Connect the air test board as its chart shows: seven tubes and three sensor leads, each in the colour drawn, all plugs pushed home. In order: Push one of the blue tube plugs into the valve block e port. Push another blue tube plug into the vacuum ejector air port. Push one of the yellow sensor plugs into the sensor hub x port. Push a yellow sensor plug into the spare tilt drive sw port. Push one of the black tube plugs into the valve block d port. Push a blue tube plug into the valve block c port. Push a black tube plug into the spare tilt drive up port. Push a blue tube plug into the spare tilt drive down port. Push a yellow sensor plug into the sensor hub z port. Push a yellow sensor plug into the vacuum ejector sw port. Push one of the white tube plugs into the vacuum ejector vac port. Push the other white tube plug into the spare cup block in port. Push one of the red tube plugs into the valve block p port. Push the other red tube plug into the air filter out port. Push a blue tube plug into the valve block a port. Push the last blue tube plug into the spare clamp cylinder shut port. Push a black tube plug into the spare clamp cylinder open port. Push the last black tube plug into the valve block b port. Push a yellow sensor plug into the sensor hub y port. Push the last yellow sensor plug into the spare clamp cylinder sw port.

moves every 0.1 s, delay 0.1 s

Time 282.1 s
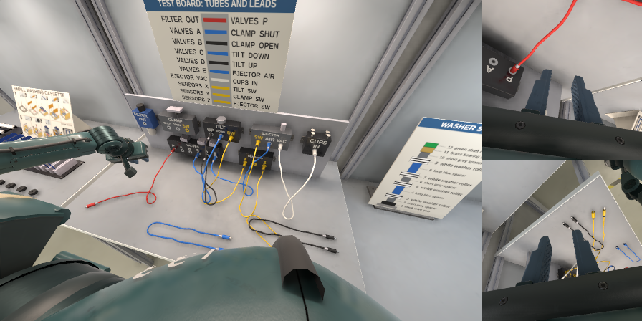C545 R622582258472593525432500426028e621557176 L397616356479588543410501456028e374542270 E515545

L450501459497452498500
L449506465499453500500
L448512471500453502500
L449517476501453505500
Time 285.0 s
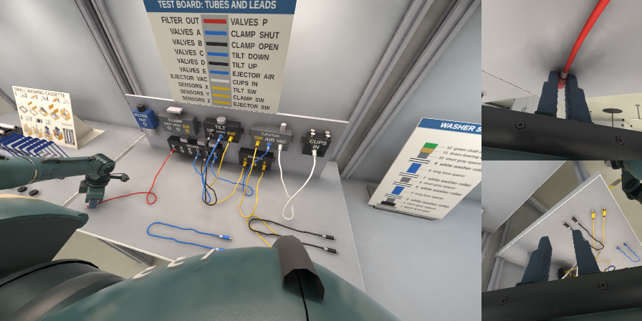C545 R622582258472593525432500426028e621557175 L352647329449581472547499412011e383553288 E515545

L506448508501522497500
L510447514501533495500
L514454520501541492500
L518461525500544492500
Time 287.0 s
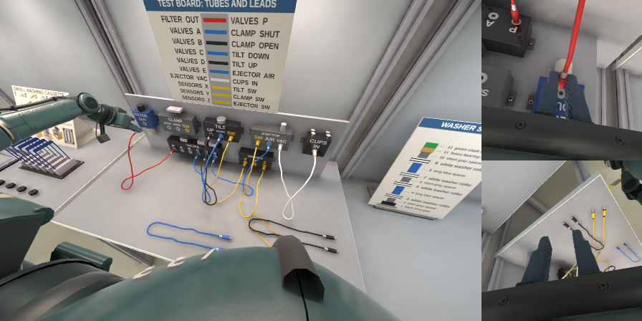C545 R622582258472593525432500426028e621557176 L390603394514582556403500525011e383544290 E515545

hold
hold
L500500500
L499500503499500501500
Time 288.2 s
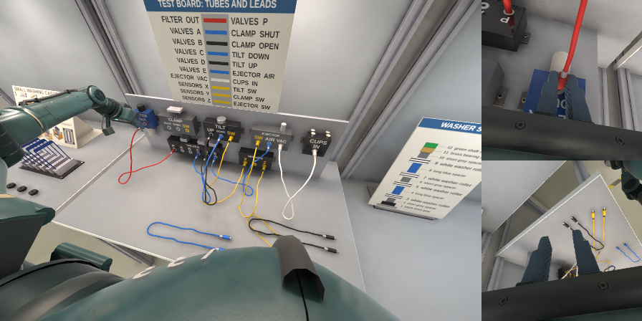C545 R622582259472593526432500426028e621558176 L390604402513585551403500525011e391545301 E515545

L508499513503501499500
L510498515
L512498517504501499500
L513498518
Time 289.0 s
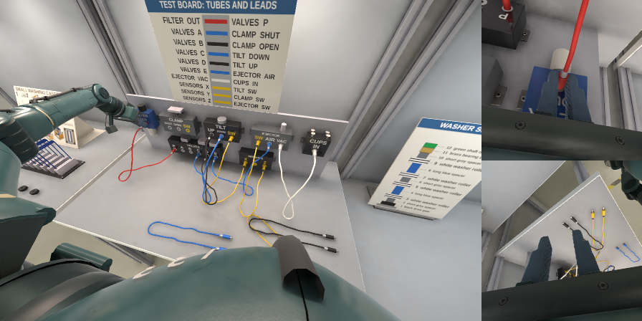C544 R622582259472593526432500426028e621558177 L391604405513585551403499525011e394546304 E515545

L506499507503501499500
L501499501502500499517
L500499500
hold
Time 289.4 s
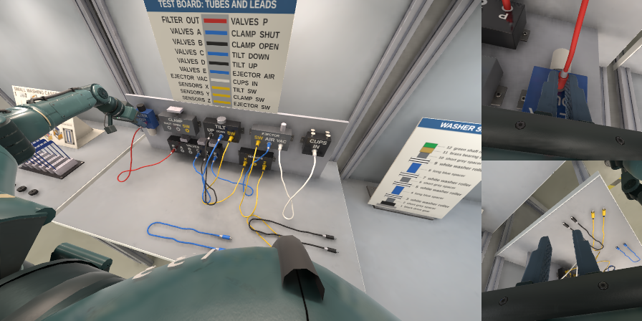C545 R622582258472593525432500426028e621557176 L391603404513585551403500525020e392545302 E515545

hold
L499499498
L498495492
L496489483500501500500
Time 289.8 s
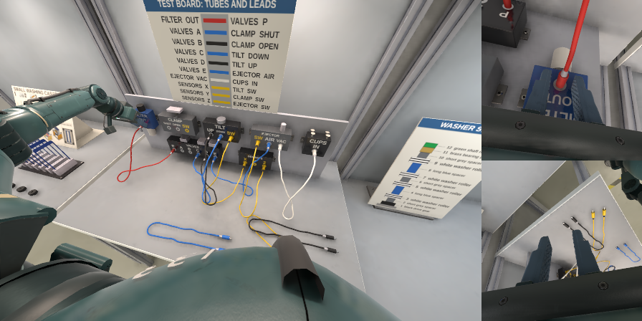C545 R622582258472593525432500426028e621558176 L390603403513584552403500525028e391545300 E515545

L493482466499505500500
L494479451499511500500
L502481439497519501500
L514486435496526502500
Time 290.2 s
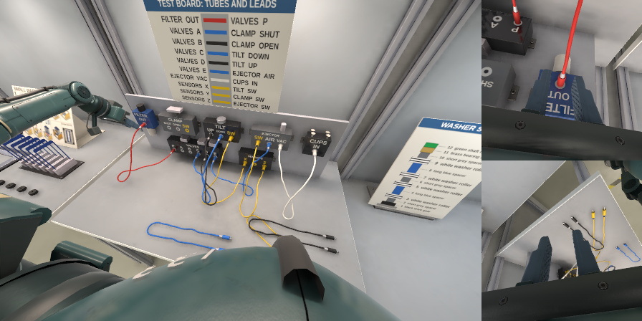C545 R622582258472593525432500426028e621558176 L388596387518585550406499535028e379542283 E515545

L528493437496529503500
L539500440496528503500
L546506444496526502500
L550510449497524501500
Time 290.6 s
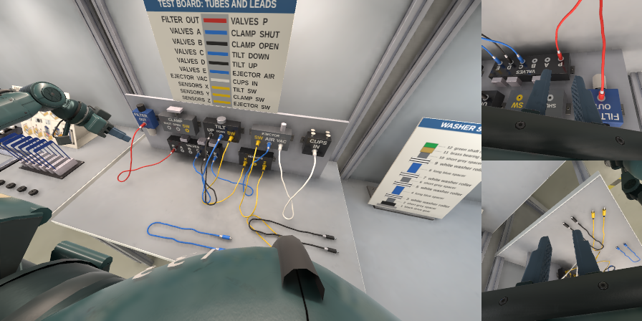C545 R622582258472593525432500426028e621558176 L398593364530588537424499565028e374540270 E515545

Re500500501 L553513453499522500500e496502482
L554516455499521500500
L555518457500520499500
L555521458500519498500
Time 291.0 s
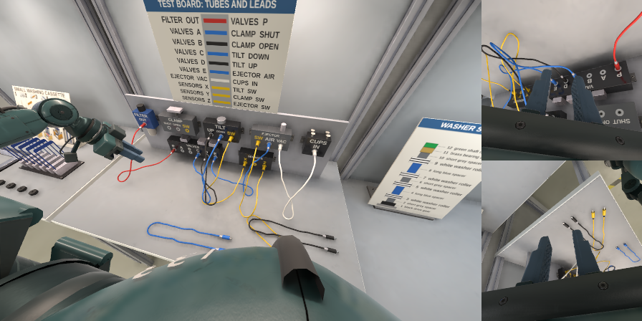C545 R622582258472593525432500426028e621558176 L420598344539589524449499586028e372541261 E515545

L555521460500518498500
L555522461500517497500
L555524463501517496500
L554526463501517496500
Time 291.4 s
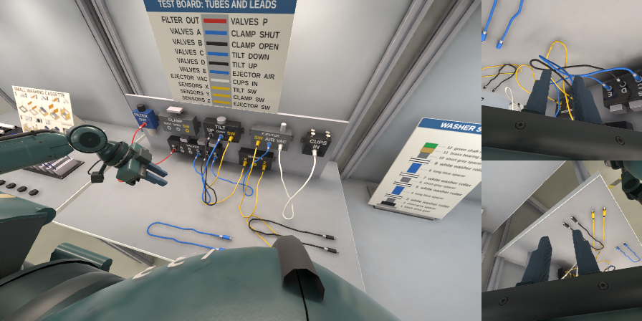C545 R622582258472593525432500426028e621558176 L446608325548587512476500597028e373541265 E515545

L554528464500517496500
L553530466500516496500
L552533467500517496500
L549535469500517496500e526520548
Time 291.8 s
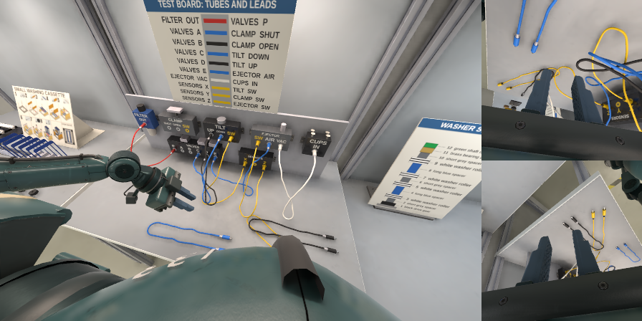C545 R622582258472593525432500426028e621558176 L469620310554584500500500600028e379547282 E515545

L540538475499514497500
L529537482500510498500
L516530489500506499500
L506520496
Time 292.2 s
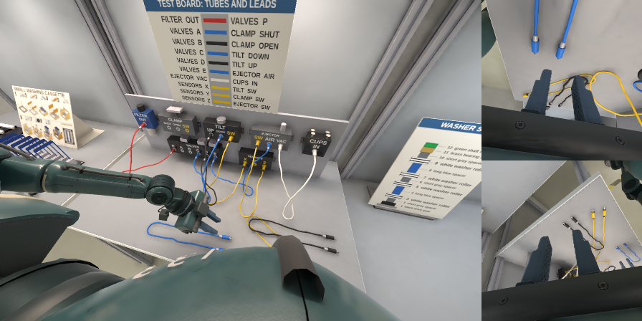C545 R622582258472593525432500426028e621558176 L485636300556582489519500598028e389555296 E515545

L501510500
hold
hold
hold
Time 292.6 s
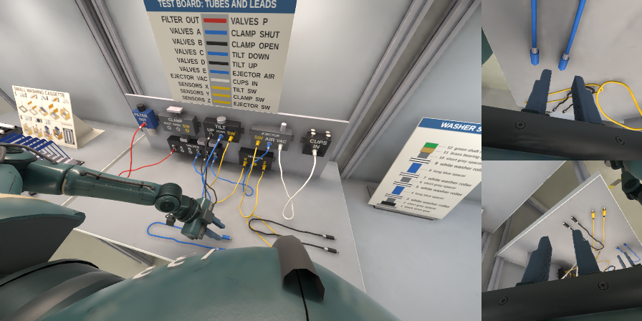C545 R622582258472593525432500426028e621558176 L485640300556582489520500598028e390557297 E515545

hold
L503504500500499501490
L506509499
L507513498500499501500
L507514499
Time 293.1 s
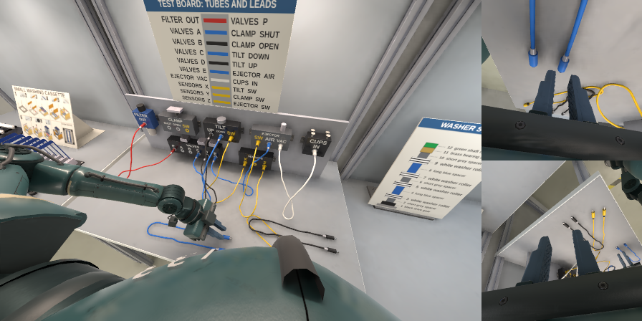C545 R622582258472593525432500426028e621558176 L487642300556582489519500598018e392558298 E515545

L506514499
L503513499
L501509500
L500505500
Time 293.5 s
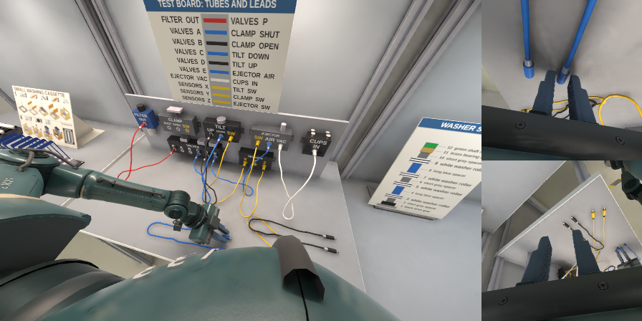C545 R622582258472593525432500426028e621558176 L489648300555583490519500598018e395563300 E515545

L499503501
L497501501
L496501501
L495501501
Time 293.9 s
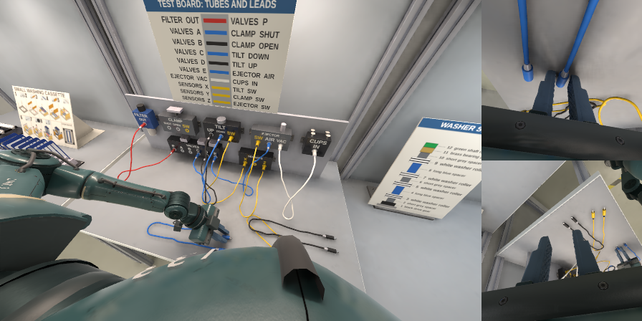C545 R622582258472593525432500426028e621558176 L488648300556582490518500598018e395563300 E515545

hold
hold
hold
L499502501
L500502501500500500500
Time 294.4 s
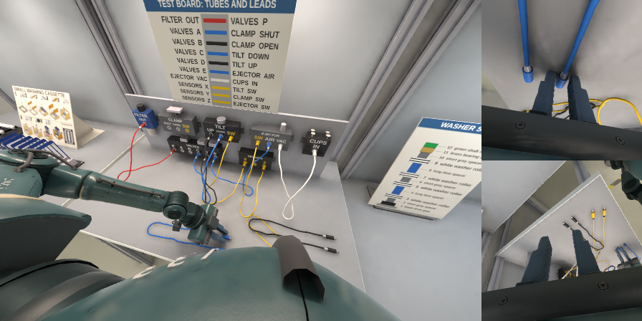C545 R622582258472593525432500426028e621558176 L488648300556582489518500598018e394562300 E515545

hold
L500503501500500500482
hold
hold
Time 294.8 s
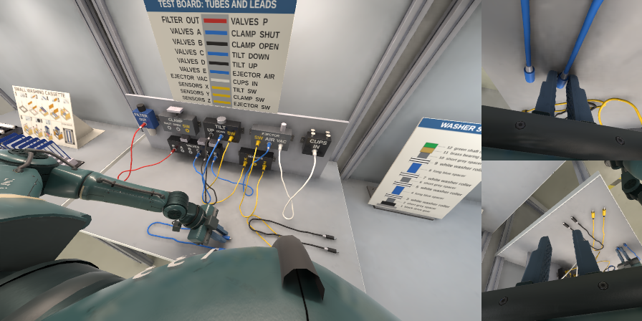C545 R622582259472593526432500426028e621558176 L488648300556582489518501598011e394562300 E515545

hold
L500501502
L500493501
L498481501
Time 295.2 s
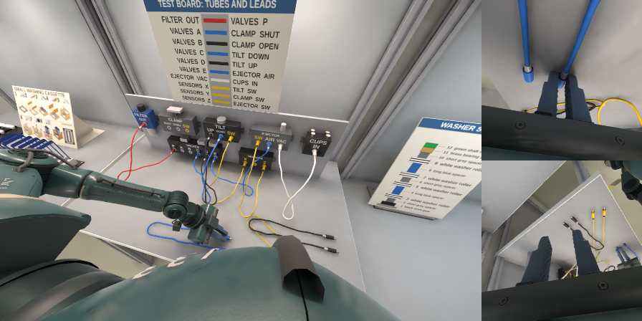C545 R622582258472593525432500426028e621558176 L488647300556582489518500598011e394562299 E515545

L490462502
L479449504
L464448508
L452454512500499500500
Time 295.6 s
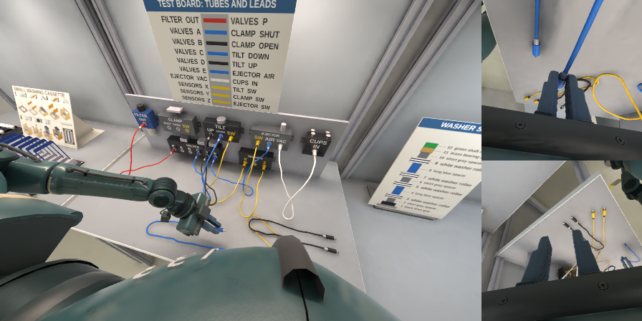C545 R622582258472593525432500426028e621558176 L481631301556582490518500598011e387554294 E515545

L444463518500494501500
L440471524500487502500
L438479531500480503500
L438486538500474505500e490490458
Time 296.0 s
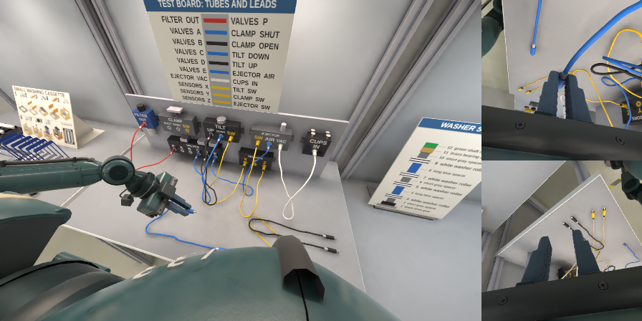C545 R622582258472593525432500426028e621558176 L454616312555584500501500600011e373541266 E515545

L442494545499468506500e494497475
L447501552498464505500e498500492
L455508559499462503500e501501509
L463515563500460501500e504503523
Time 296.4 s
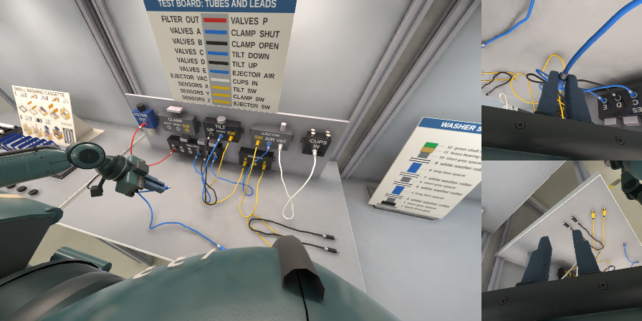C545 R622582259472593526432500426028e621558176 L432616333543588523452500588011e372540261 E515545

L474521566502460498500
L485525568504462496500
L496529567505465496500
L503530564506468496500
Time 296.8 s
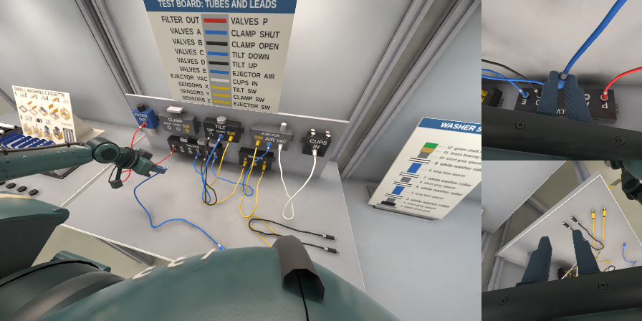C545 R622582258472593525432500426028e621558176 L423626361526585546413500549011e377544277 E515545

L509527557505476497500
L512523549503484499500
L511516536501492500500
L508509524
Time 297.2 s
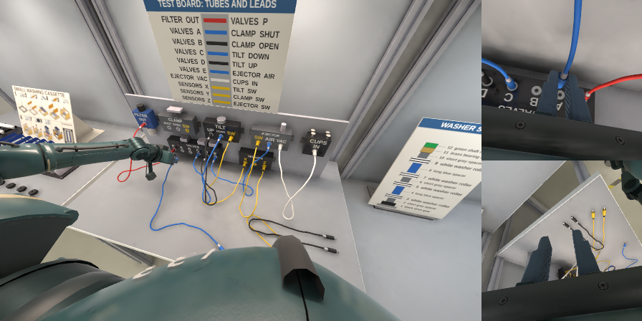C545 R622582258472593525432500426028e621558176 L426635380515582555403500526011e385551292 E515545

L505504511
hold
hold
L501500500
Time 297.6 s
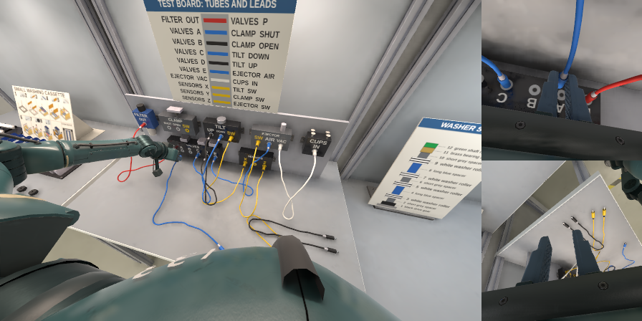C545 R622582258472593525432500426028e621558176 L427636384514582555403500525011e389553297 E515545

hold
L500500503501499500500
L498499509
L497499513501499500500
L498498515501499500500
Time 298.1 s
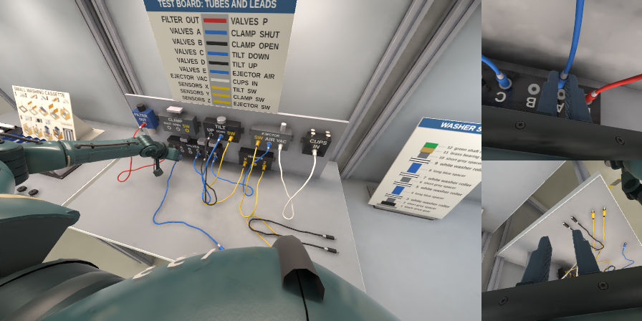C545 R622582258472593525432500426028e621558176 L427636386514582556403500524011e390553298 E515545

L500499514501499500500
L502499513
L503500511
L504499510501500499500
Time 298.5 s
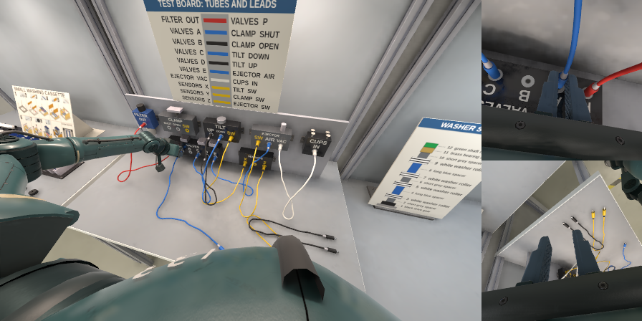C545 R622582259472593525432500426028e621558176 L427636392513581557403500523011e393555301 E515545

L506499513502500499500e507499506
L507498515503500499500
L508497517
L509497520504501498500
